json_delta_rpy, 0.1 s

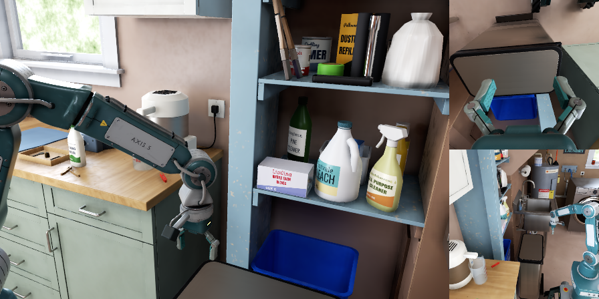R 317 -319 987, 0 1 -100, 0 100 1, 70. Base. Camera -251 -661 1459, 85 42 -33, 45 -90 2

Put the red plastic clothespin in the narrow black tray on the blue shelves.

{"arm": {"position": {"x": -0.1, "y": 2.3, "z": 0.8}, "rotation": {"roll": -0.1, "pitch": 0.0, "yaw": 0.0}}, "base": {"forward": -6.7, "left": 21.0, "turn_left": 1.1}}
